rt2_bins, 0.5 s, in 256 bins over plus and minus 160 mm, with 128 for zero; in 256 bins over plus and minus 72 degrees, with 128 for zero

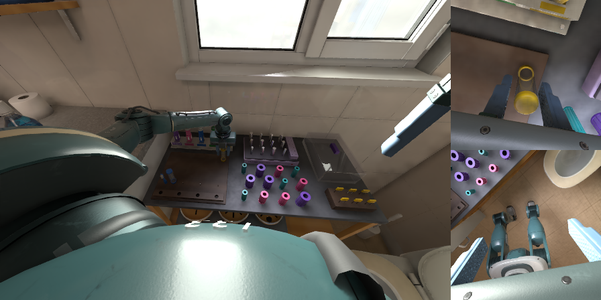R 328 -129 468, 0 0 -100, 0 -100 0, 110. L 513 314 56, 0 0 -100, 47 -89 0, 37. Base. Head 32 47. Camera 97 42 605, 58 36 -73, 53 -85 0

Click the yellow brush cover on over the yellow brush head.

0 128 128 128 128 128 128 0 128 128 129 128 128 128 205 128 128 128 128 128
